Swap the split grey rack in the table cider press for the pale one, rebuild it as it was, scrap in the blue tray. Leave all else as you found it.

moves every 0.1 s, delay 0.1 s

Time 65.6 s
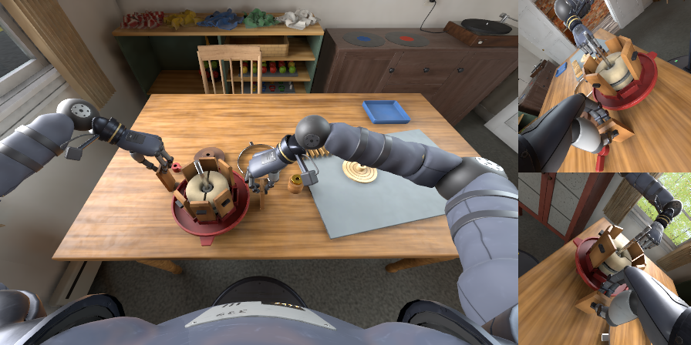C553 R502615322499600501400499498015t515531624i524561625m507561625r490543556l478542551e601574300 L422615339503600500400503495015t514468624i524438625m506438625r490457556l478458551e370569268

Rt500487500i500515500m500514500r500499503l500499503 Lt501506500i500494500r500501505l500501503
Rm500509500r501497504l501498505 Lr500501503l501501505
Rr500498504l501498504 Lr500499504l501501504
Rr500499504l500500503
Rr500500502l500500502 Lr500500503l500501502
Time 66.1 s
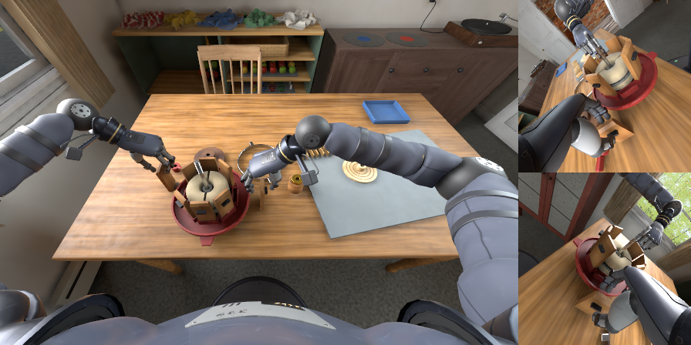C553 R502615322499600501400499498046t515517624i524577625m507577625r490540563l478539557e601574300 L422615339503600500400503495029t515475624i524431625m506431625r490459562l479460558e370569268

R500497500r500500502 L500497500r500500502
R500491500r500500502l501500501 L500493500l500500501
R498480499l501500501 L500484500r500501501
R496468499501500499500 L500474500r500501501
R489460499504500498500e490475514 L500467499e499489503
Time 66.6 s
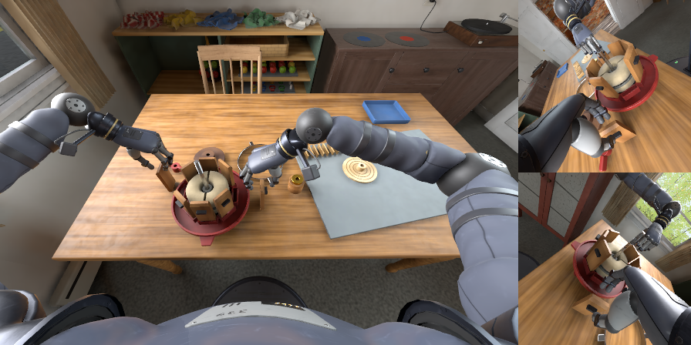C553 R502609322499600501400499498046t515516624i524577625m507577625r490540566l479539559e601572301 L422610339503600500400503495030t515476624i524431625m506431625r490460565l479461559e370568268

R480456498506499497500 L500465499e499488504
R474455497507499496500 L499467500e500491504
R471456497508500496500 L499473500e501493505
R468459497509500496500 L500481500
R464462496510500496500 L501488500
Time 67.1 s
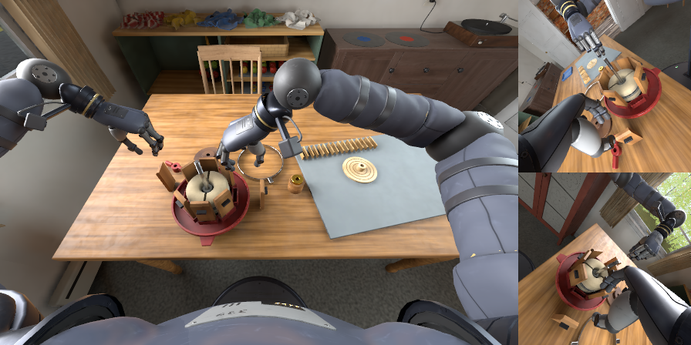C553 R489585322506599514400506497046t515516624i524577625m507577625r490540566l479539559e589557311 L422593339503600500400503495030t515476624i524431625m506431625r490460566l479461559e369563270

R459468496510500496500 L500493500
R454477496510499495500
R450487496509499495500
R448495496509500496500
R451505496510500497500e451477496
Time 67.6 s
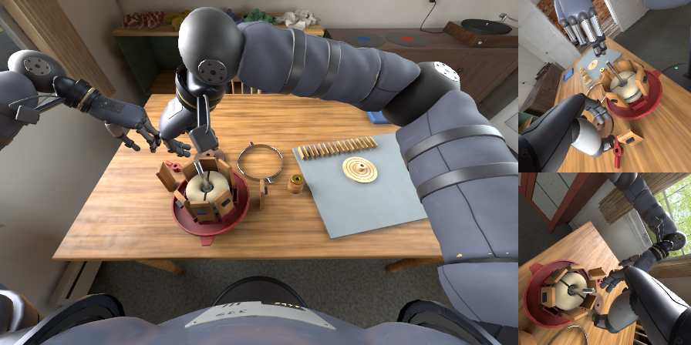C553 R465572320514594531401516498046t515516624i524577625m507577625r490540566l479539559e562540317 L422590339503600500400503495030t515476624i524431625m506431625r490460566l479461559e370562271

R458517496511499496500e457470491 L501500500
R471530497510499496500e467483492
R486543498509500497500
R497549500506500498500
R501545500504499499500e494530504
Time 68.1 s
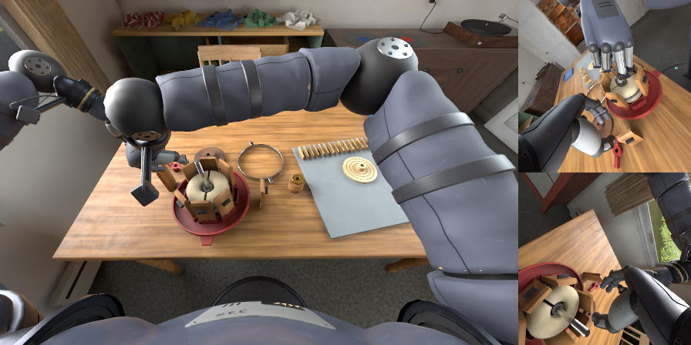C553 R449586319521585548403523502046t515516624i524577625m507577625r490540566l479539559e540532314 L422590339503600500400503495030t515476624i524431625m506431625r490460566l479461559e370562271

R501538500e499538505
R501532499e499537503
R501524500e500530502
R501515500e500523500
R500507500e501514500
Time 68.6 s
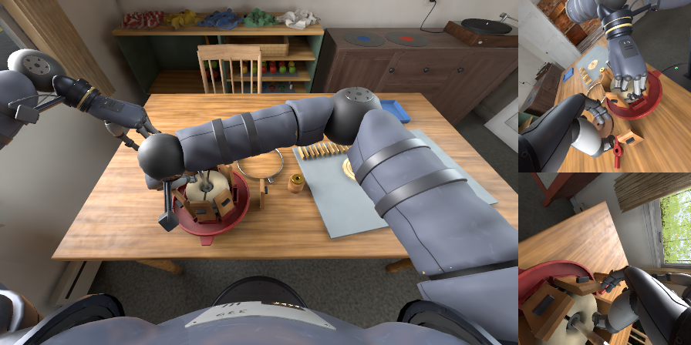C553 R449604319521584550403524501046t515516624i524577625m507577625r490540566l479539559e539549316 L422590339503600500400503495030t515476624i524431625m506431625r490460566l479461559e370562271

R500503500
hold
hold
hold
R503503500e502507500
R505507500e504513500
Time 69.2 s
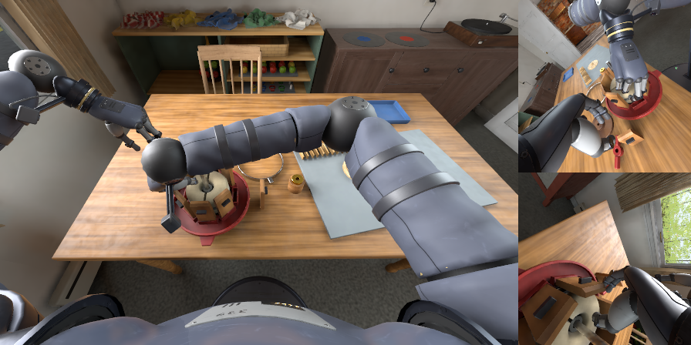C553 R449605319521584550403524501046t515516624i524577625m507577625r490540566l479539559e539553316 L422590339503600500400503495030t515476624i524431625m506431625r490460566l479461559e370562271

R506511501e506516500
R506512501500500499500e506514500
R504511500e502511499
R502508500e503504500
R501504500e501502500
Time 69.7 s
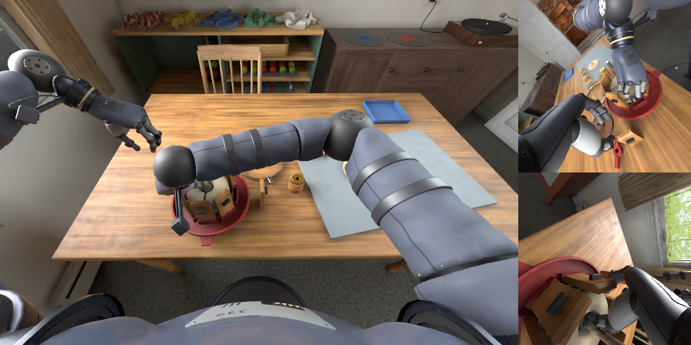C553 R451611320522584550403525501046t515516624i524577625m507577625r490540566l479539559e541560316 L422590339503600500400503495030t515476624i524431625m506431625r490460566l479461559e370562271

hold
hold
hold
Rt501500500i500495500m500495500 Lt500508500i500492500m500492500
hold
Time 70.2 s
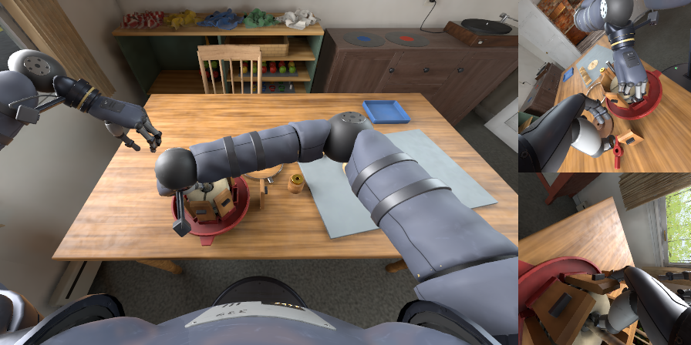C553 R452612320522584550403525501046t514516624i524577625m507577625r490540566l479539559e541561316 L422590339503600500400503495030t515476624i524431625m506431625r490460566l479461559e370562271

Ri500495500m500495500
Ri500495500m500495500
Ri500495500m500495500
Ri500495500m500495500
Ri499500500m500495500
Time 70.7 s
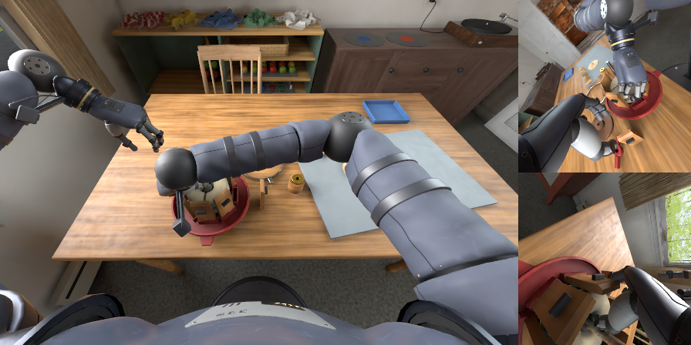C553 R451612320522584550403525501038t514515624i524569626m507568625r490540566l479539559e541561316 L422590339503600500400503495045t515483624i524423625m506423625r490460566l479461559e370562271

Rt501504500i499499500m500499500
Rt501510499i499496499m499498499r500500499l500500499
Rt502516498i499493498m499495497r500500497l500500497
R500497500
R498491500t502515498i499492498m500493498r500500497l501501497
R497480500r500500497
R498467500l501501498
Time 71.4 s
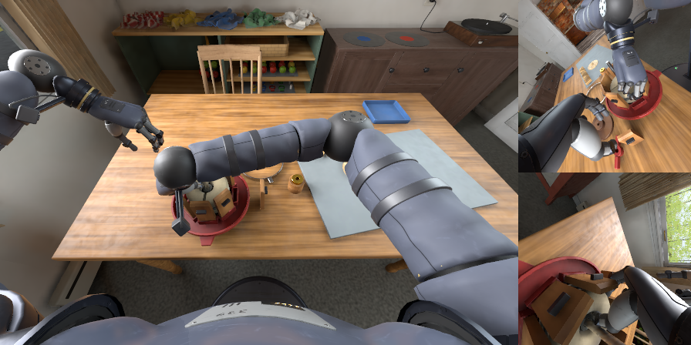C553 R451610320522584550403525501035t515518624i523568625m506567625r490540563l479540556e541560316 L422590339503600500400503495045t515483624i524423625m506423625r490460566l479461559e370562271

R500457499r500500497l500500498e500473502
R501454499e501458501
R500451500500499500500t500515498r500501497l500500498e501442497
R500447500500497500500e505436493
R507450498500496500500e512442490 L503498498
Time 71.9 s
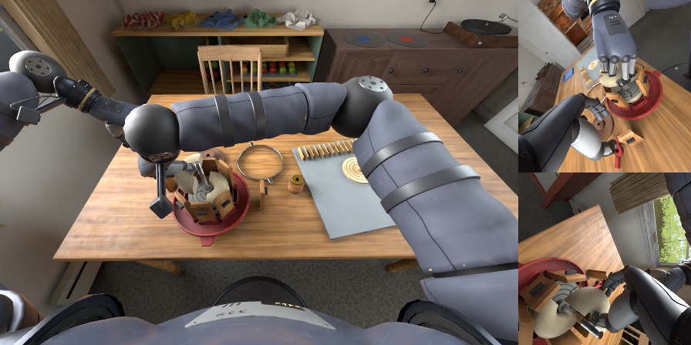C553 R451588320521584550403524501034t515518624i523568625m506567625r490540559l479540553e541541316 L422591339503600500400503495045t515483624i524423625m506423625r490460566l479461559e370562271

R519456498500495500500r499501499l500501499e523464494 L508493497502500501500
R534470495500494500500e535488500 L517488494504500503500
R547486494500494500500 L528480490506500504500
R554496493500494500500t500514497r500501499l500501499 L538476487508500505500
R556500492499494500500 L544475484510500506500
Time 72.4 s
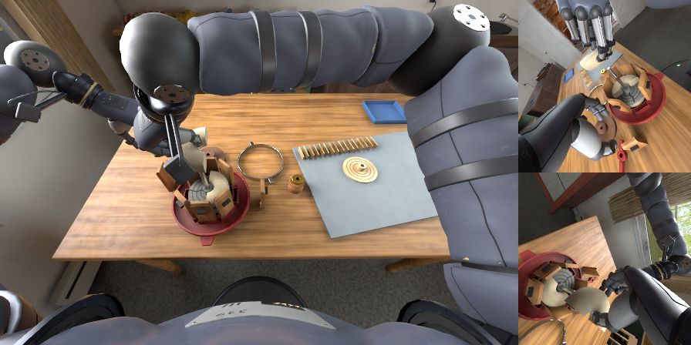C553 R464568318516584552403524491034t515518625i523568625m506567625r490541557l478541552e557524314 L429585337499600505400499495045t515483624i524423625m506423625r490460566l479461559e370561271

R555501492499494499500 L547478482511501506500
R555501492500495499500 L550484481511501506500
R555501492500495499500e559509482 L551490481510501506500e516494527
R555503492499494499500e560513477 L552495481510501505500
R554509493499494500500e558520472 L551500481511500505500
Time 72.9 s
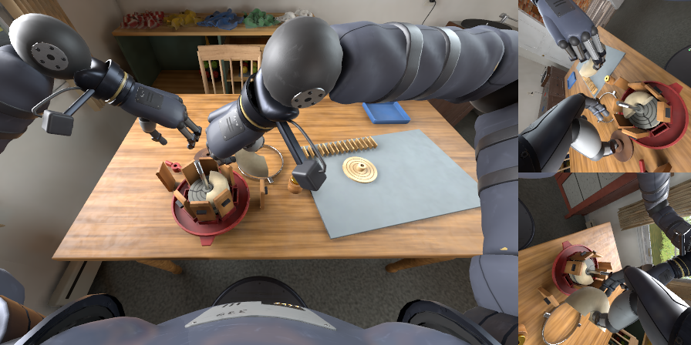C553 R494568313510584554405524480034t515518624i523568625m506567625r490542556l478542551e589530308 L455575328487596525401488495045t515483624i524423625m506423625r490460566l479461559e375558282

R550519494500493500500e555525468 L548506482511500506500
R541531494500493499500e546527469 L537519486510501506500
R530543496500493499500 L521536492510501506500
R516550498500493499500 L507546496508500504500
R506553499499494499500t499514498r500501500 L500546498505500502500
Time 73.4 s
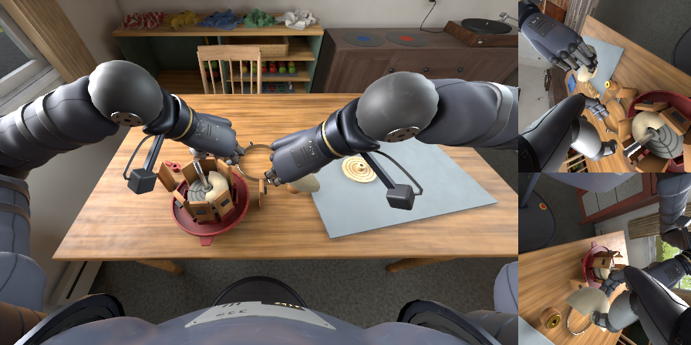C553 R518582310503584555408524468034t515518624i523568625m506567625r490542556l478542551e615544292 L476583321477587544403478493045t515483624i524423625m506423625r490460566l479461559e388559298

R502554499499494500500 L499540499
R501554499500494500500 L500533500
R501553499501495500500e500525495 L500525500
R500550500500495500500 L500516500
R500544500500496500500 L500509500
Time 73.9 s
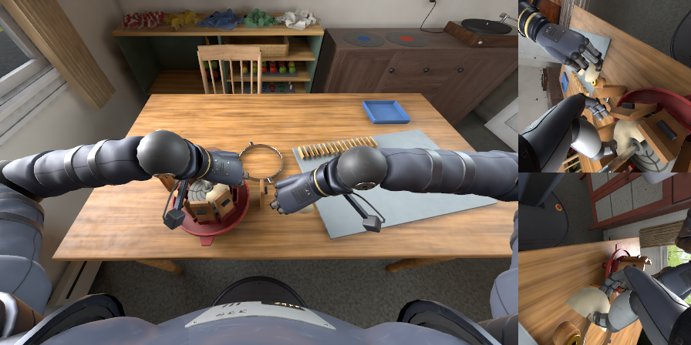C553 R520612310497584554413525458034t513518624i523568625m506567625r490543556l478542551e619561288 L477603320475584548403476492045t515483624i524423625m506423625r490460566l479461559e388571294

R500536499500497500500
R500526499 L500500499500500501500
R500516500
R500508499
R500502500
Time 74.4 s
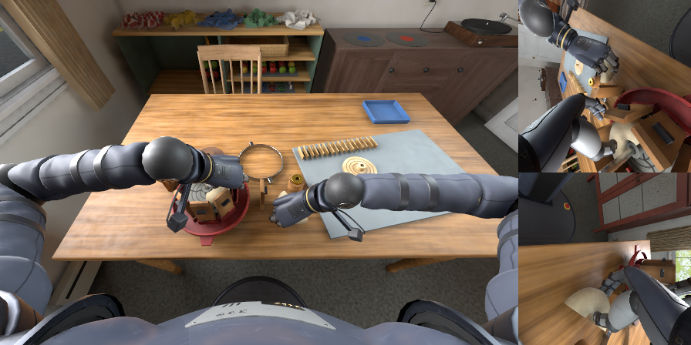C553 R520630310495584554415524453034t513518624i523568625m506567625r490543556l478542551e619570286 L477605320475584548403476492045t515483624i524423625m506423625r490460566l479461559e388572294

R500500500 L500500500
hold
hold
hold
R500503500t501515497i500493499 L498504500
R500506500500501500500 L496509500
